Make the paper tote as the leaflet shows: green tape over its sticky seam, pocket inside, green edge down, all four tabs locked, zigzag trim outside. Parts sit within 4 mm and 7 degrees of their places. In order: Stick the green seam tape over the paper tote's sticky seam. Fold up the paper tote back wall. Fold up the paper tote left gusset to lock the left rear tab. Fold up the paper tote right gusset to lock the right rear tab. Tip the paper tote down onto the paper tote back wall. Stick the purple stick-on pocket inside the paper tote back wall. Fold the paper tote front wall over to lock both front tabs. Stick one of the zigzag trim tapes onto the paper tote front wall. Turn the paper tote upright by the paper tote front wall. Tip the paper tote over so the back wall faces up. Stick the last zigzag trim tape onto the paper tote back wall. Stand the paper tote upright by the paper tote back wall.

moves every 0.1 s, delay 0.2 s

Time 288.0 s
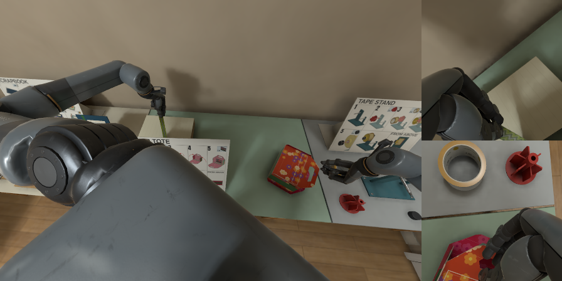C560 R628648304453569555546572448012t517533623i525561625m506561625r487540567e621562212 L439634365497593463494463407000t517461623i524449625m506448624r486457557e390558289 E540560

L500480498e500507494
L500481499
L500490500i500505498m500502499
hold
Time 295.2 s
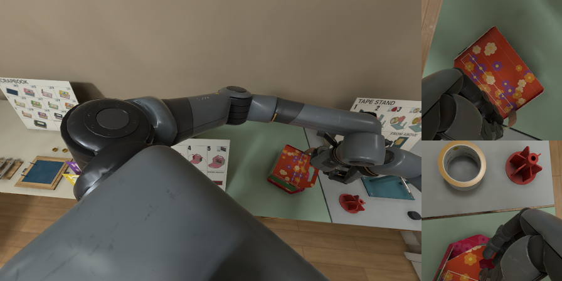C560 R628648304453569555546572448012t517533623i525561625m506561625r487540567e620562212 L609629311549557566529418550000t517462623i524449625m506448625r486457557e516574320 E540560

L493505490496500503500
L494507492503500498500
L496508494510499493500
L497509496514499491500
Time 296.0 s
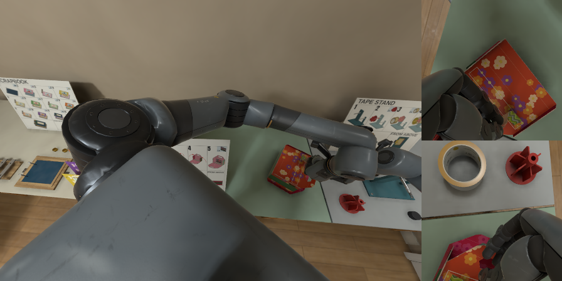C560 R628648304453569555546572448012t517533623i525561625m506561625r487540567e621562212 L605634304550553569526415546000t517462623i524449625m506448625r486457557e515577320 E540560

hold
hold
R491501513 L498506497498501502500
R482503526499500499500 L496512494496501503500
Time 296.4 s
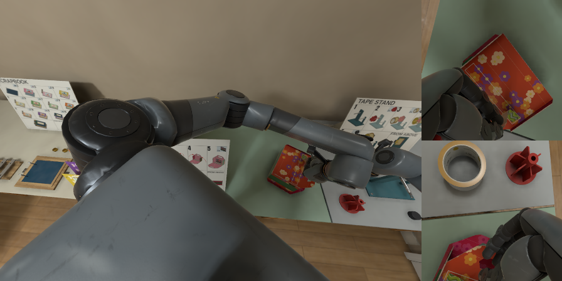C560 R628648304453569555546572448012t517533623i525561625m506561625r487540567e620562212 L605635304551547572523412542000t517462623i524449625m506448625r486457557e515577320 E540560

R478504532 L494514492495500503500
R479505531 L494513492495500503500
R481506527500501499500 L496508494
R485509521
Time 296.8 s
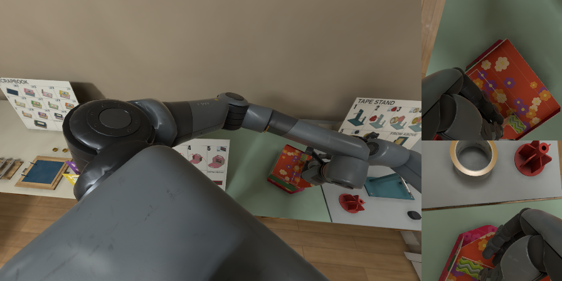C560 R622650313453570554546572448012t517533623i525561625m506561625r487540567e619564220 L603639302550552569526415546000t517462623i524449625m506448625r486457557e514579319 E540560

R489513515500500499500
R492515509
R495510504
hold
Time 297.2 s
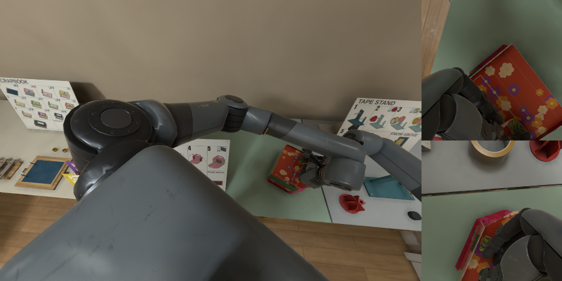C560 R615654323454570554546571447012t517532623i525561625m506561625r487540567e615567230 L602641300549555567528417548000t517462623i524449625m506448625r486457557e514580318 E540560

hold
hold
R500502500
R500504500m500502500
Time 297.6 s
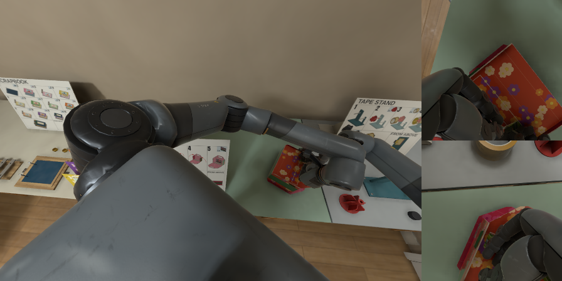C560 R614656324454571554547571447012t517532623i525561625m506560624r487540567e614569231 L602641300549555568528417548000t517462623i524449625m506448625r486457557e514580318 E540560

R500505500m500503501
R499505500
R499505500m500505502
R499506500m500506502
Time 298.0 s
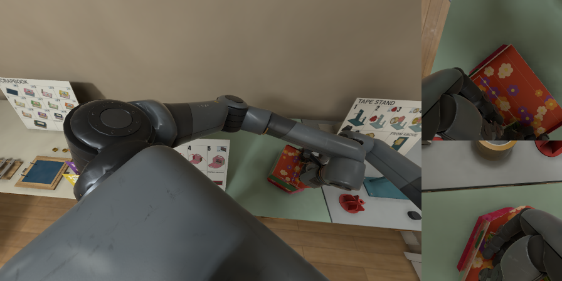C560 R614657324455571554547571447011t517532623i525561625m506558623r487540567e614569231 L602641300549555568528417548000t517462623i524449625m506448625r486457557e514580318 E540560

Rm500507503 Lt502493498m500501499
Rm500509503
Rm500509504
Rm500510504
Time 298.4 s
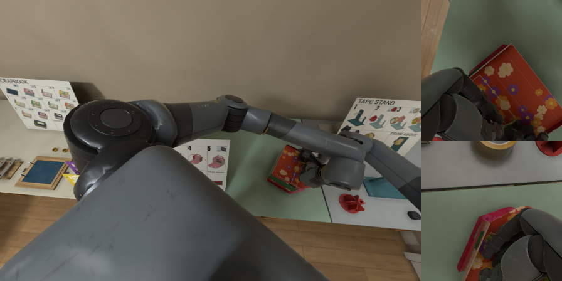C560 R614658324455571554547571447010t517532623i525561625m506557623r487540567e614570232 L602641300549555568528417548000t517462623i524449625m506448625r486457557e514580318 E540560

R500504500m500511504
R500504500
Rm500511503
R500505500m500512503
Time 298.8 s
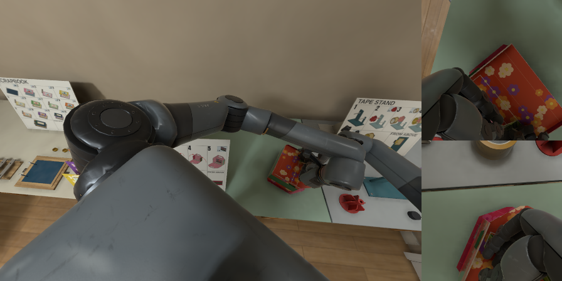C560 R614658324455571554547571447011t517532623i525561625m506558624r487540567e614570232 L602641300549555568528417548000t517462623i524449625m506447624r486457557e515580318 E540560

R500506500
Rm500512503
R500507500m500513504
hold
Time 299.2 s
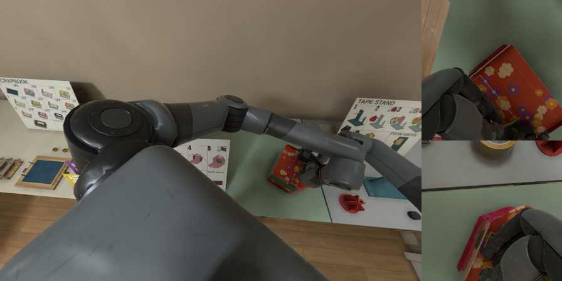C560 R614658325455571554547571447011t517532623i525561625m506558624r487540567e614570232 L602641300549555568527417548000t517462623i524449625m506447624r486457557e515580318 E540560

Rm500514504
R500507500m500515504
hold
Rm500516504 Lt500494498m500502500
hold
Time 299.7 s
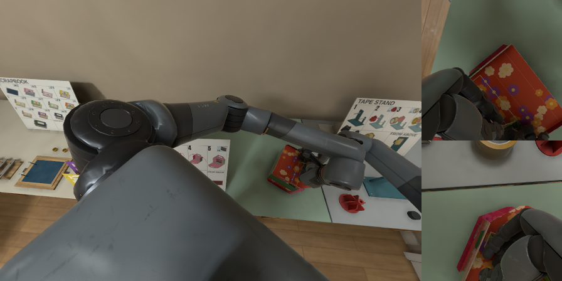C560 R614658325455571554547571447011t517532623i525561625m506558624r487540567e614570232 L602641301549555568527417548000t517462623i524449625m506447625r486457557e515580319 E540560

Rm500517504
L498505496498500502500
Rm500517505 L495515490495500504500
R500508499m500517505 L493522486492500505500
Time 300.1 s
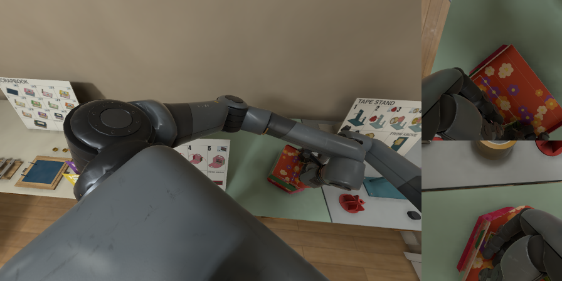C560 R614658325455571554547570447011t517532623i525561625m506559624r487540567e614570233 L602641301549555568527417548000t517462623i524449625m506447625r486457557e515580319 E540560

L493525487492500506500
Rm500516504 L495523490492501506500
L497520492493501505500
L499514495495500503500
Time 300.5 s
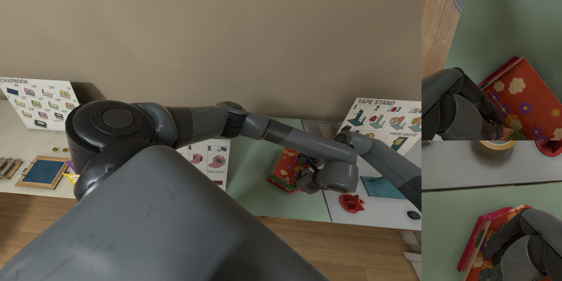C560 R615658325455571554547570447012t517532623i525561625m506561625r487540567e614570233 L599650295545565562533424555000t517462623i524449625m506448625r486457557e515584316 E540560

hold
R499508500
hold
L501501501
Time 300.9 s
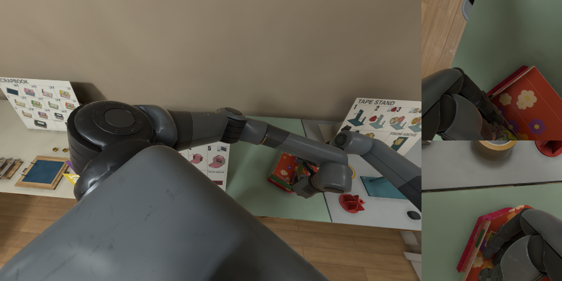C560 R615658325455571554547570447012t517532623i525561625m506561625r487540567e614570233 L598656292542571557537430561000t517462623i524449625m506448625r486457557e514586313 E540560

hold
hold
L502502502
hold
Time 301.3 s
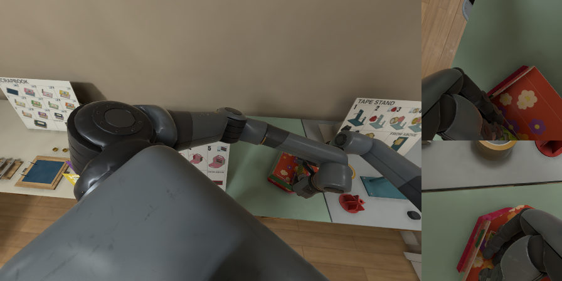C560 R615658325455571554547570447012t517532623i525561625m506561625r487540567e614570233 L598656292542571557537430561000t517462623i524449625m506448625r486457557e514586313 E540560

L502501502
Rm500515503
hold
Lt501495498i500504498
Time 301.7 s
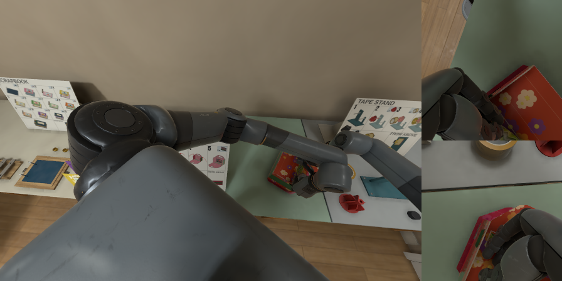C560 R615658325455571554547570447012t517532623i525561625m506561625r487540567e614570233 L598656292542571557537430561000t517462623i524449625m506448625r486457557e514586313 E540560

L502500501t500498500i500501500m500501500
L502499502t500501500i500499500m500499500
L502498503t500501500i500499500m500498500
L502498503t500499500i500500499m500501500
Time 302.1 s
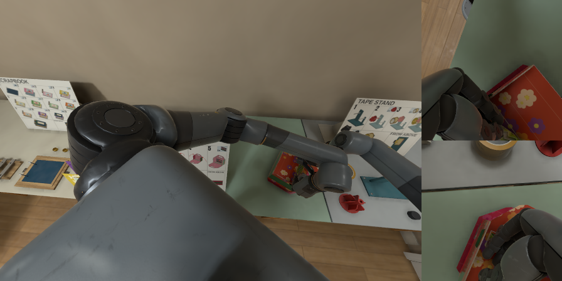C560 R615658325455571554547570447012t517532623i525561625m506561624r487540567e614570233 L598656292542571557537429561000t517462623i524449625m506447625r486457557e515586313 E540560

Rm500515504 L502499503t500499500i500496501m500499500
L502499503t500502500i501492501m500497500
Lt500509499i501486498m500489499r500501504
L501500501t500510499i502482497r500501505
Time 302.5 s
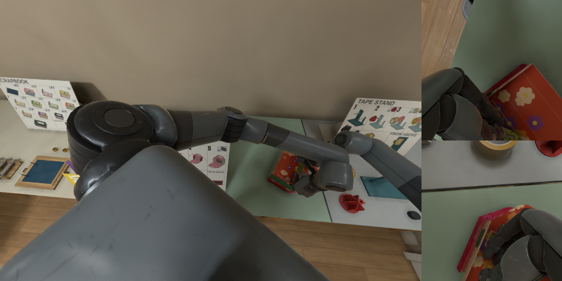C560 R615658325455571554547570447012t517532623i525561625m506561624r487540567e614570233 L599655293542571557537430561000t516464624i524450625m506447625r486457557e515586313 E540560

L500500500t500505500i502482497r500501505
Rm500515504 L498499496t500499500i501486498r500501505
L497499494t500498500i500498501r500501504
R500507499 L497499493i499506502r500501504
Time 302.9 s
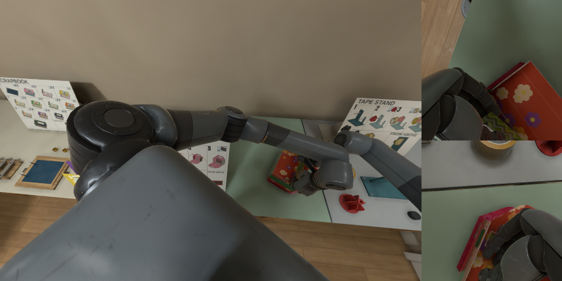C560 R614658325455571554547570447012t517532623i525561625m506561624r487540567e614570232 L599655293542571557537429560022t516473623i525433623m506436625r487458561e514586313 E540560

L497499493i499508502r500501502
R501507500 L497499492i499506501m500502498
L497499492
L496498491m500502497
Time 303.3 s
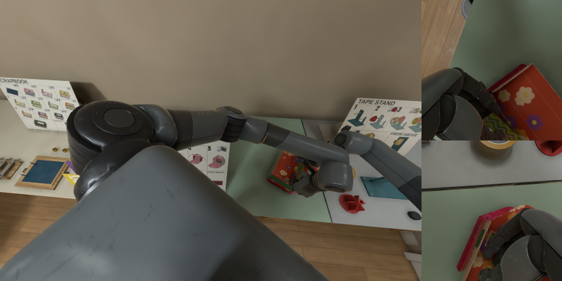C560 R614658324455571554547570446012t517532623i525561625m506561625r487540567e614570232 L598655292542570557536429560020t517471623i525433625m506435626r487459566e514586313 E540560

L496498491m500502497
L497498492
Lm500500499
R500507500 Lm500499501
